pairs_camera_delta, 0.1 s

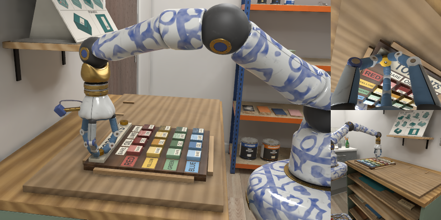R -174 104 890, -2 96 27, 11 -26 96, 19, tips 0 -18 145, 16 3 145, -14 12 145. Base. Camera 418, 3 -96 -28

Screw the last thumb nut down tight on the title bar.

position x=+1 y=+0 z=-1 rotation rx=+0.0 ry=+1.4 rz=+0.4 grip=-15 thumb thumb_x=+0 thumb_y=+14 thumb_z=-7 index index_x=-24 index_y=+2 index_z=-11 middle middle_x=+14 middle_y=-22 middle_z=-13 | base forward=+0 left=+0 turn_left=+0.0
